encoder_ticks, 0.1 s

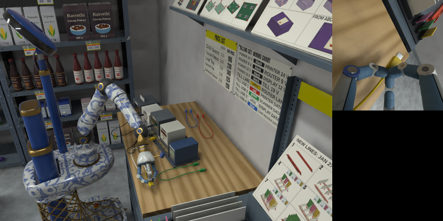R joints 3 27 -57 114 -27 22 132, 286 -474 899, -13 -68 -73, -92 -20 35, 1, tips 0 -8 133, 9 3 128, -4 7 134. Torso joints 397. Base. Camera -40 -1381 1790, 37 80 -46, 90 -43 -2
2084,2354,1400,3351,1746,2298,3550,1,0,-8,133,9,3,128,-4,7,134,397,0,0,2048

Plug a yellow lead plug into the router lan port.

2094,2315,1435,3337,1756,2329,3505,0,0,1,126,4,3,125,9,-5,122,397,0,0,2048
